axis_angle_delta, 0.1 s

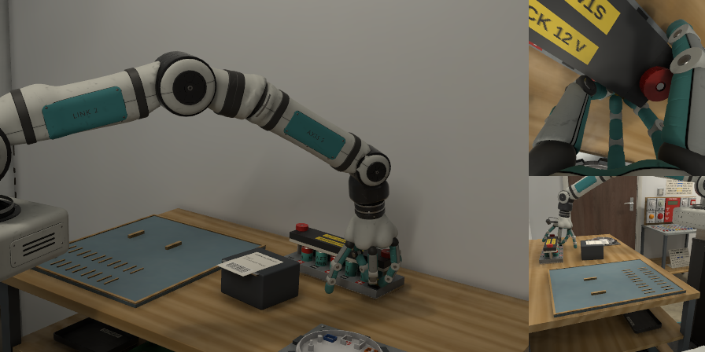R 636 -491 43, 18 -6 -98, -52 -85 -4, 8, tips 0 -13 145, 91 -29 144, 9 15 147, -4 3 141, -89 -29 145. Base. Camera -803 -938 644, 87 43 -26, 45 -89 4

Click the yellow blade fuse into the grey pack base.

position: -0.1 0.1 -0.4; rotation: 0.66 0.75 0.08 0.7; gripper: 0.0; thumb: 0.0 1.8 -1.1; index: -0.2 0.0 0.1; middle: -1.2 -1.8 -1.2; ring: 0.5 -0.5 -0.4; little: 0.0 0.0 0.0
base: 0.0 0.0 0.0
